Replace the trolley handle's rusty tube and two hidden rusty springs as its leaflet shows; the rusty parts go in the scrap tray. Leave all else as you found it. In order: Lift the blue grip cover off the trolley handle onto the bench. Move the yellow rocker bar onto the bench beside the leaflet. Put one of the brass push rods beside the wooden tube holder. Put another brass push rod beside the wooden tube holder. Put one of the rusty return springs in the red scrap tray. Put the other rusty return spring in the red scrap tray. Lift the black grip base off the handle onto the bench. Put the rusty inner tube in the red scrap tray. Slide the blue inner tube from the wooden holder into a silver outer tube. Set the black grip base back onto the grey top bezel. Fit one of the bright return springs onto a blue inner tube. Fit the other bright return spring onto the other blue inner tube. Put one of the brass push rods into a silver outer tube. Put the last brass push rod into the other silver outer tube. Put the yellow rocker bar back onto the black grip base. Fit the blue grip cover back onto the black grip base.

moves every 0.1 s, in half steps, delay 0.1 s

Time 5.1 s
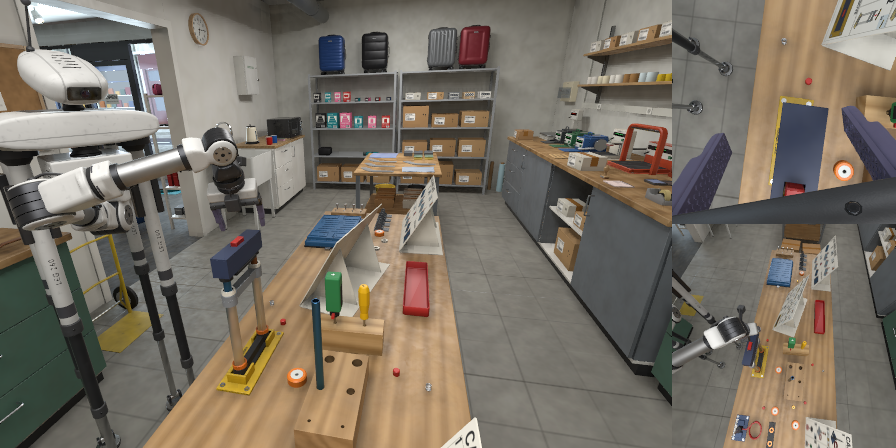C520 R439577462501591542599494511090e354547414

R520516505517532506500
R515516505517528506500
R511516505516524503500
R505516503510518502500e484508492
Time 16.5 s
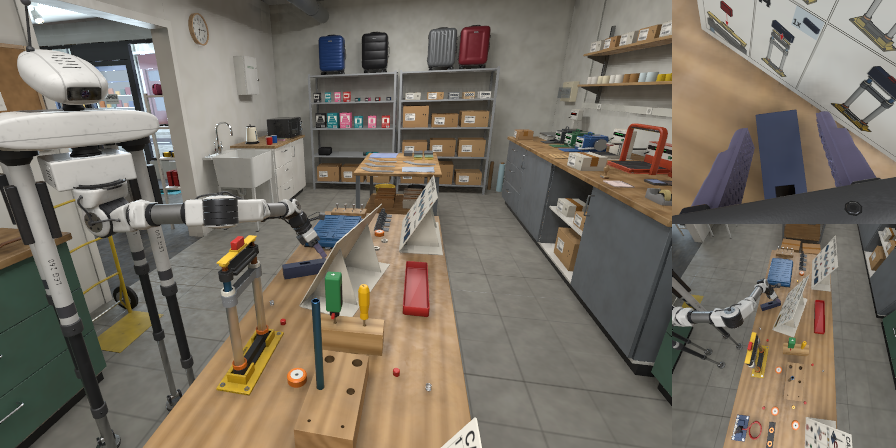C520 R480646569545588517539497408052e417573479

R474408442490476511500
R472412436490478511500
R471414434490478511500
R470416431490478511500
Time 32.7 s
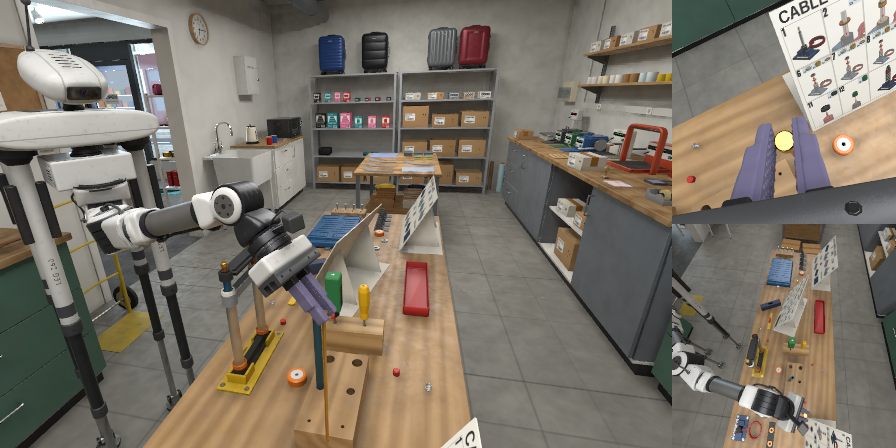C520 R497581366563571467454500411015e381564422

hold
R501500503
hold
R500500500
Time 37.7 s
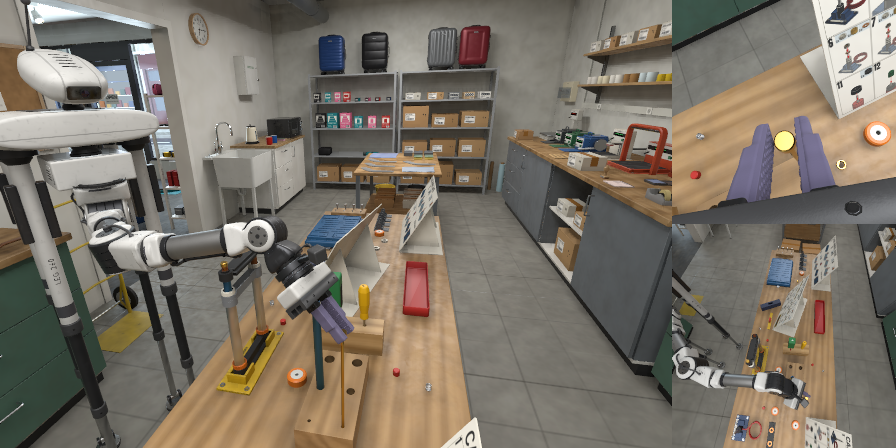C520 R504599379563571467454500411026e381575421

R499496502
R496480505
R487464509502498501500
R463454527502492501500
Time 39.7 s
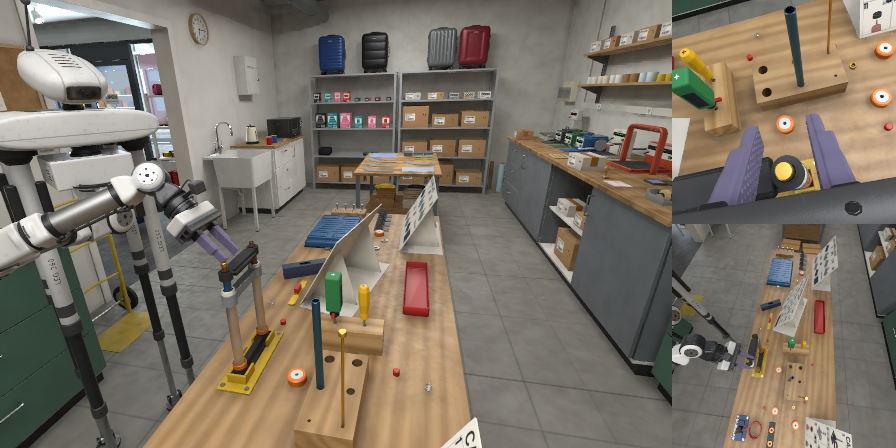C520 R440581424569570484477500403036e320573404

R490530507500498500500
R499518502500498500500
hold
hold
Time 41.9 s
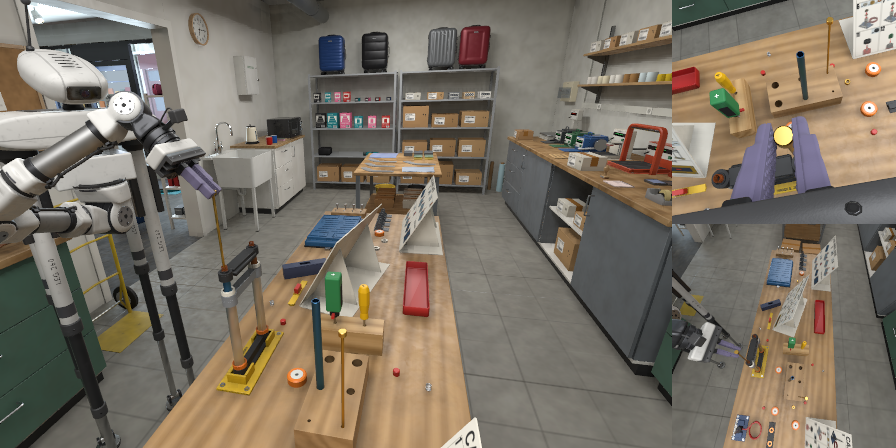C520 R436542426569571485479500402015e325551408

R501386498
R509400491
R522418482e544460525
R544462463e562496509
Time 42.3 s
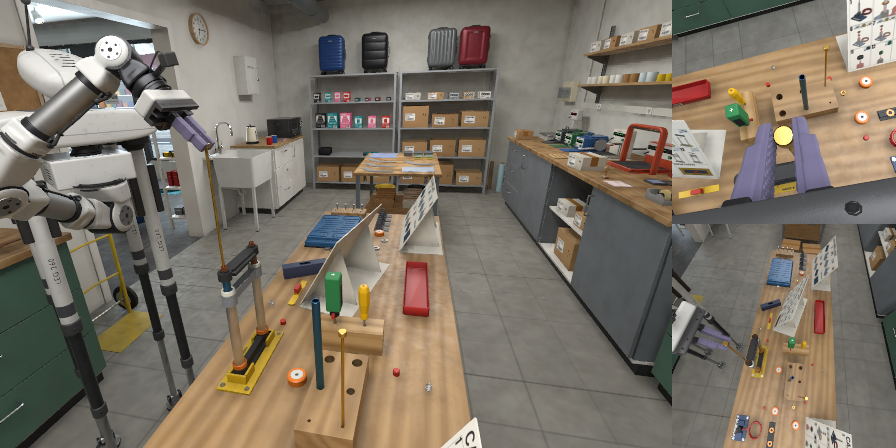C520 R437519426569571485478500402015e332537414

R566510445e563524497
R578544433
R575556434
R571562438498500499500
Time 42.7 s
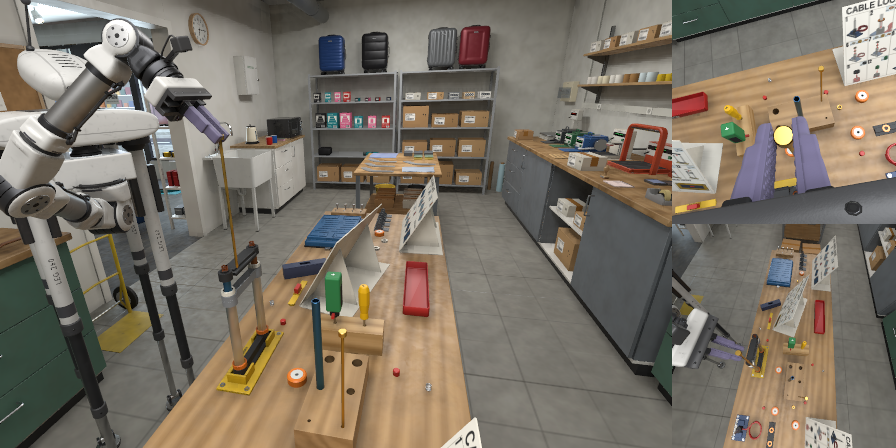C520 R449518415569571485478500402015e345539415

R569566442
R566574443
R563578446
R559582448
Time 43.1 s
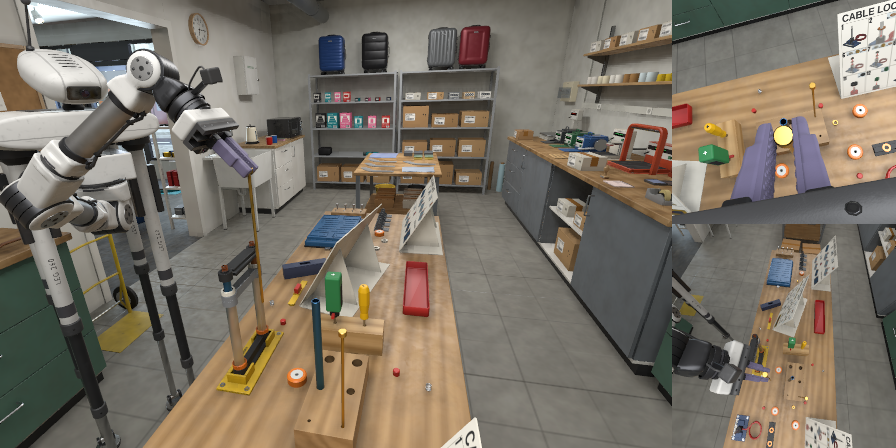C520 R464531402569571485478500402015e353546414

R558586452
R553590457
R552594460
R546598464
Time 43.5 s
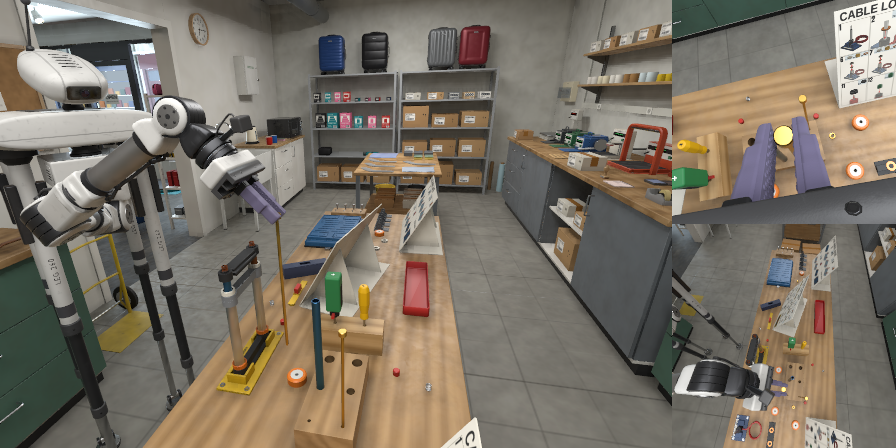C520 R477549392569571485478500402015e360555413

R541600468
R534598474500500500500
R526590481
R516572490e508546497
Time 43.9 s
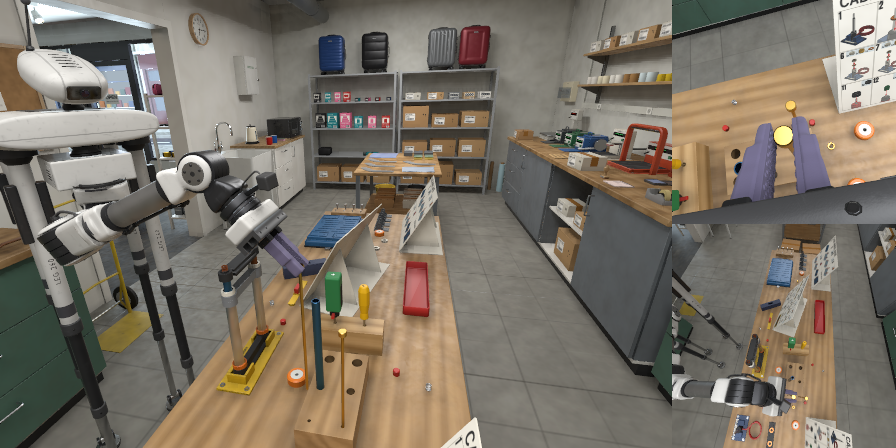C520 R486570384569571485478500402015e365566412

R504550495
R500528500
hold
hold
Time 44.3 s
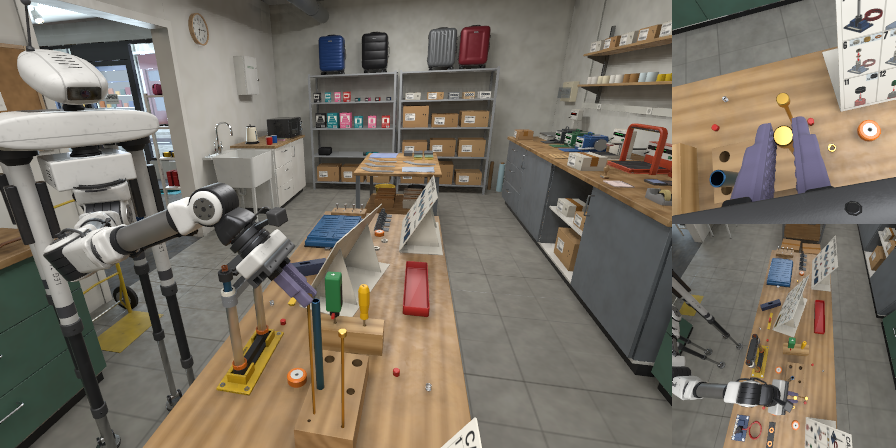C520 R488582383569571484478500402015e365573412

hold
R498500499
R494502499
R489504499
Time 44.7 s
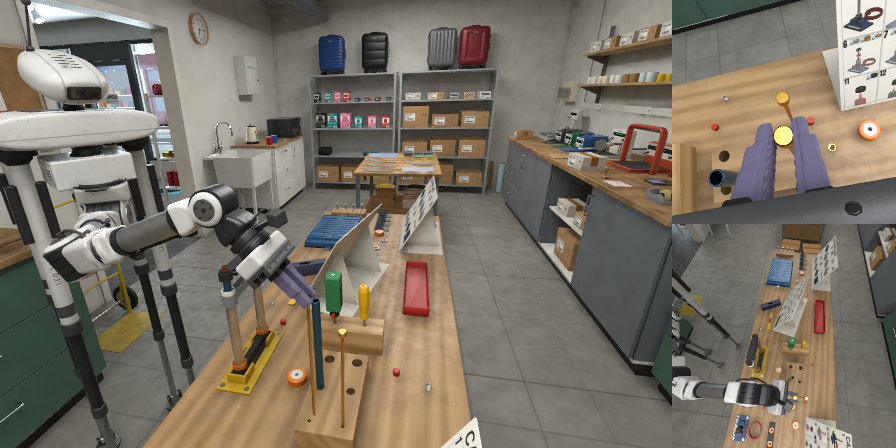C520 R488582383569571484478500402015e365573412

R489506499
R489506499
R492506498
R496508500
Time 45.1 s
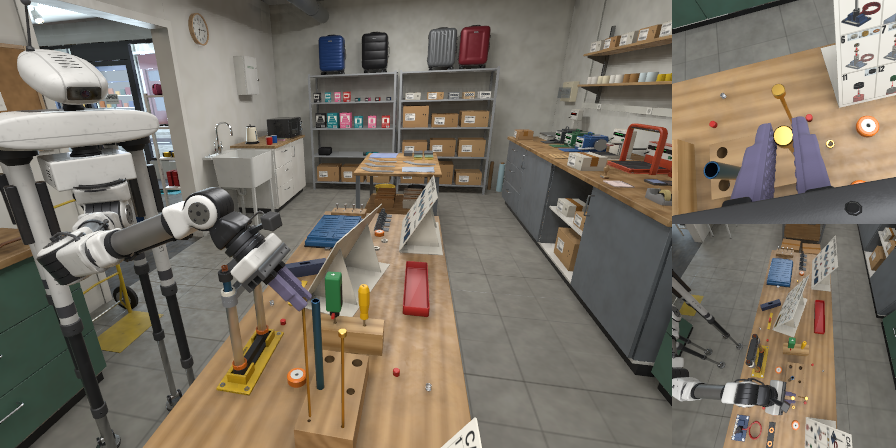C520 R486584382569571484478500403015e363575410

R499510502
R500512500
R500512500
R500510500
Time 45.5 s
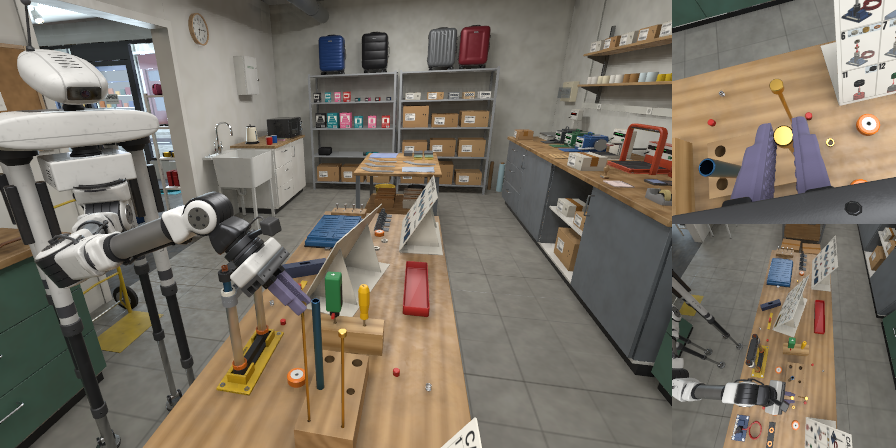C520 R485586382569571484478500402015e362576410

R500510500
R500510500
hold
hold
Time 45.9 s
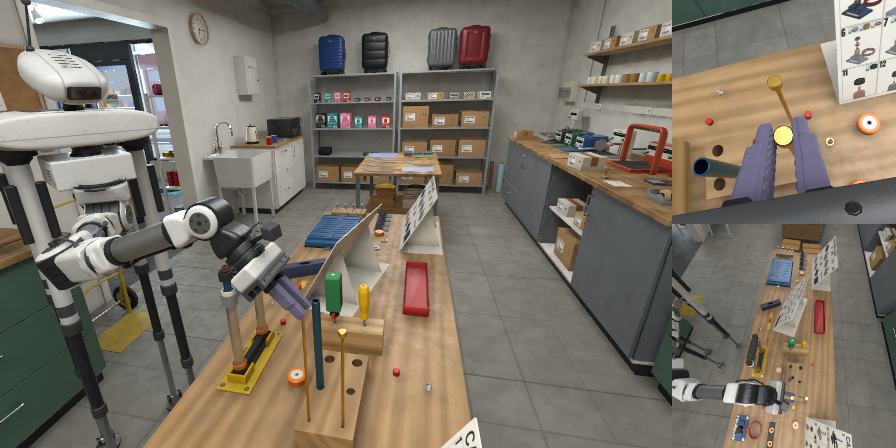C520 R485588382569571484478500402015e361577410

hold
R501524503
R501546503500498500500
R502548501
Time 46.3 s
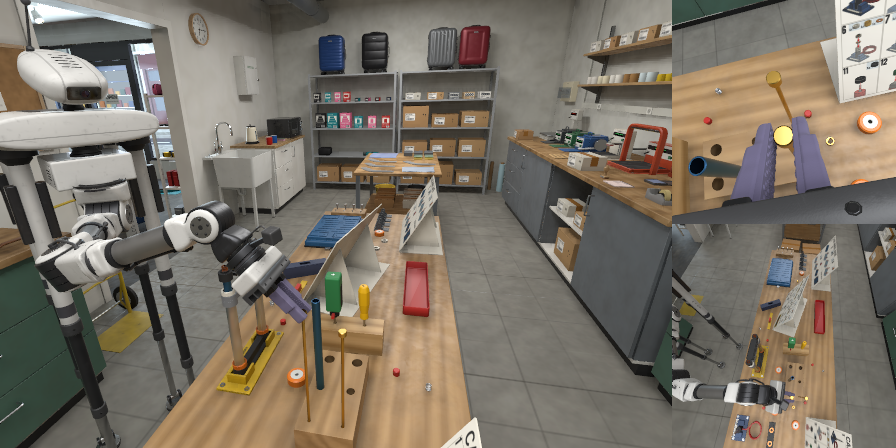C520 R486592383569571484478500402015e361578410

R500536500502500501500
R499522502
R499514502
hold
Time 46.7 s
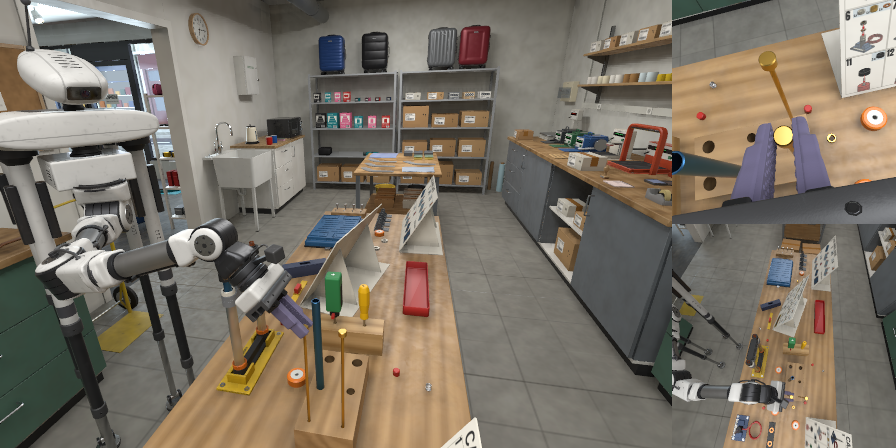C520 R486598383569571484478500402015e360583409

hold
hold
R502504501499500502515
hold
hold
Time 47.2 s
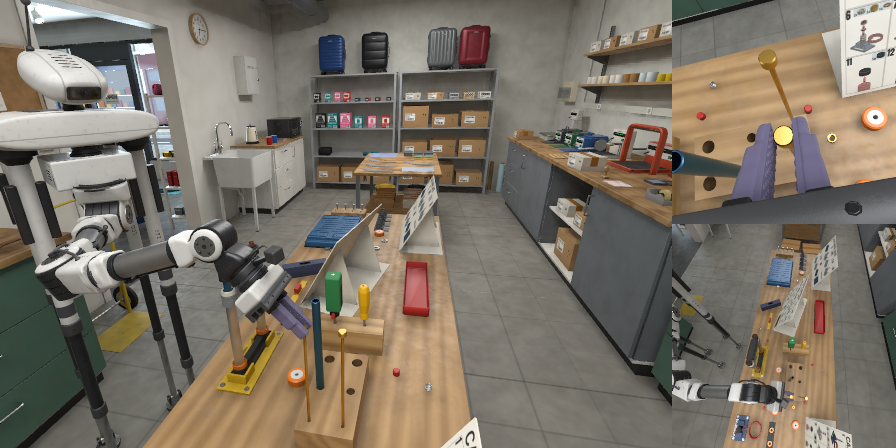C520 R486599383569571484478499402015e360583409

R499504497502500501500
hold
hold
R499496502
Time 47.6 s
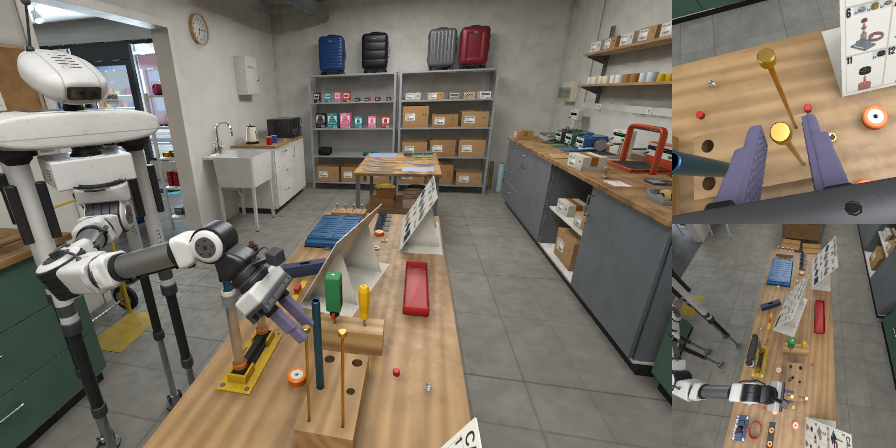C520 R486599382569571485478500402030e360583409

R497478505
R492460516500500504500
R475452544502500510500
R460454572504500515500
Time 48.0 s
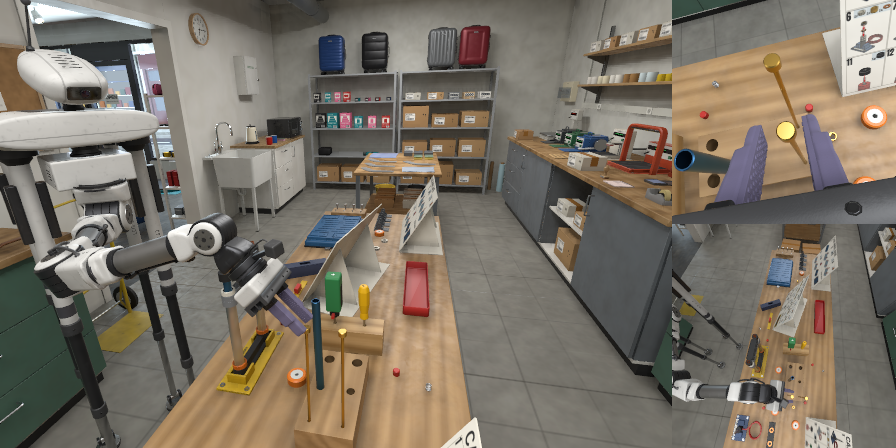C520 R485595384568572485478500402030e360580409

R452460584505500518500
R450464587504500520500
R451470590504500520500
R450472594504500520500
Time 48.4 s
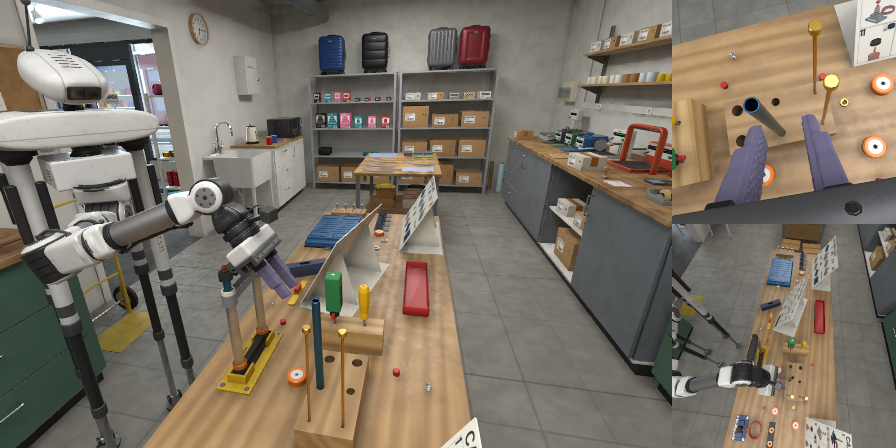C520 R475586401559580487478500402030e356572408

R448476593505500518500
R448478593505500518500
R449484595505500518500e506478505
R449488595505500518500
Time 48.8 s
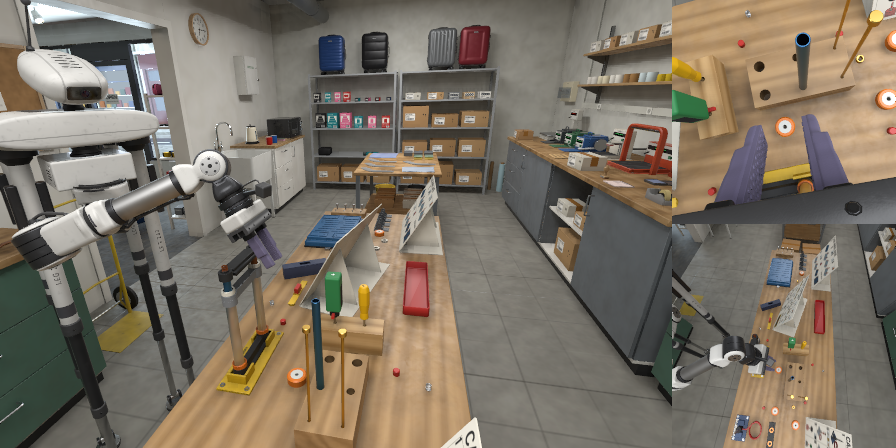C520 R464581421548587489478499402030e355564409

R449492595504500515500
R448498597503500512500
R450506598504498511500
R452512594503498508500
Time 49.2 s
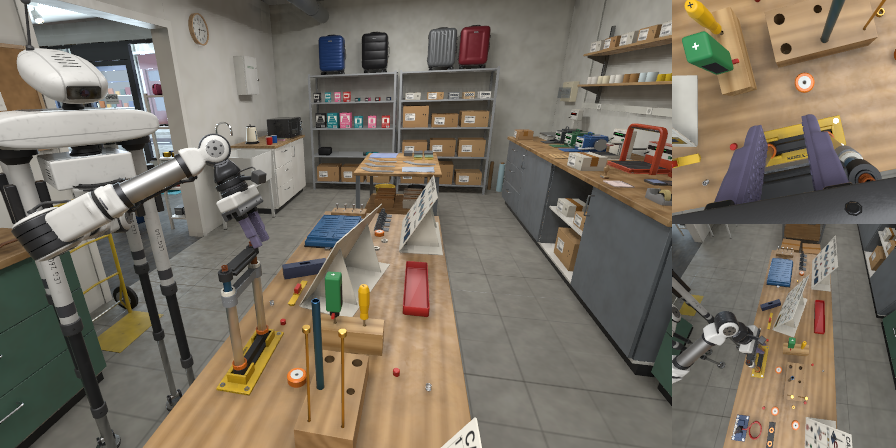C520 R453579442538592491478499402030e356560410

R457524582503500508500
R468534564
R482538538
R493532514
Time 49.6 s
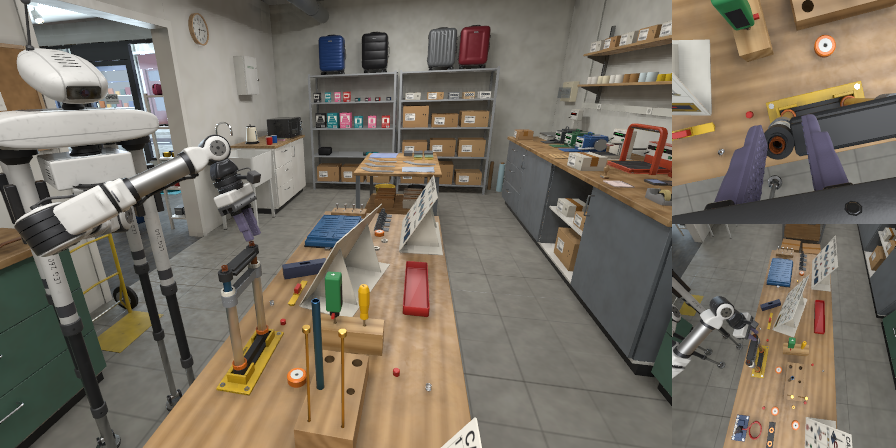C520 R444584459534594492479499402030e357559411

R497520501
hold
hold
hold
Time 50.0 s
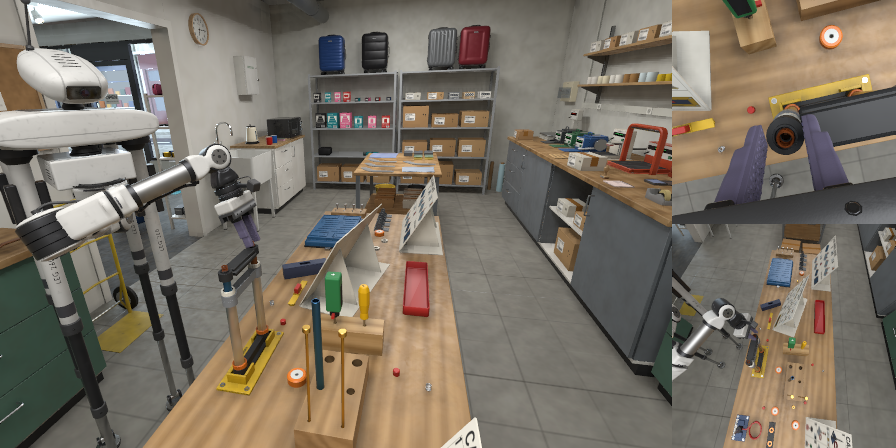C520 R443589461533594493479500402030e357561410

R502498501500500500470
hold
R500500500
hold
hold
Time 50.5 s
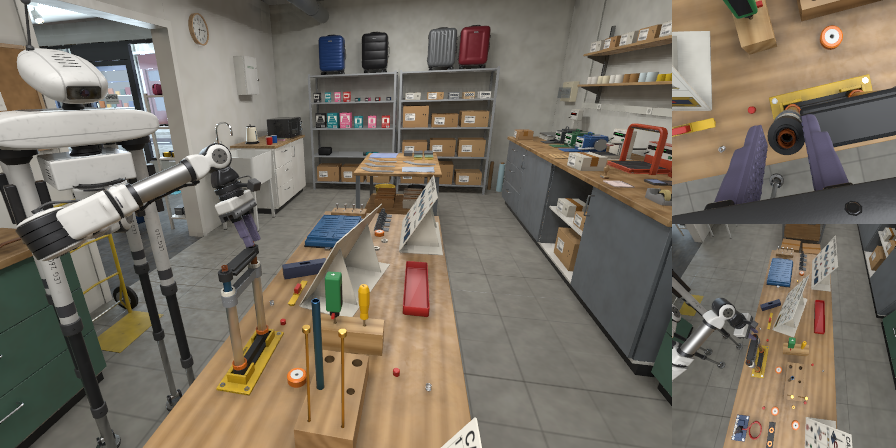C520 R444589461533594493479500402030e357561410

hold
hold
hold
R500492500
R501478498
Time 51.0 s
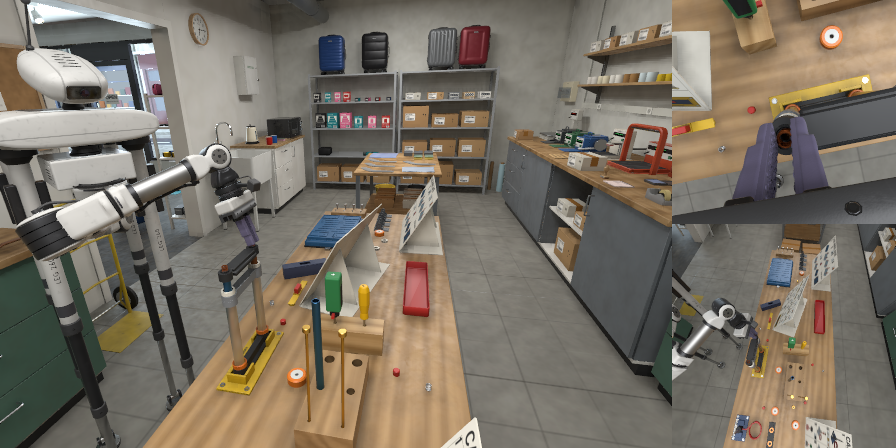C520 R444589461533594493479500402013e357561410

R500464500
R500456500
R500458500
R500470500e506492505
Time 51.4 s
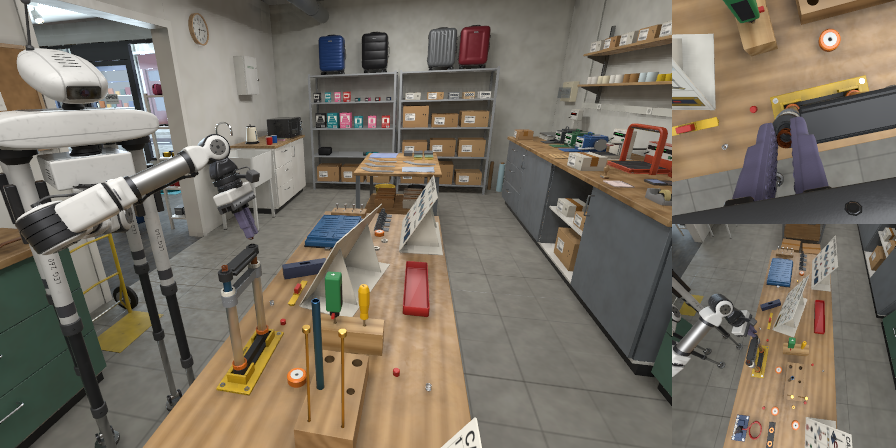C520 R444582461533594493479500402013e358557411

R500484500
hold
R500498500
hold
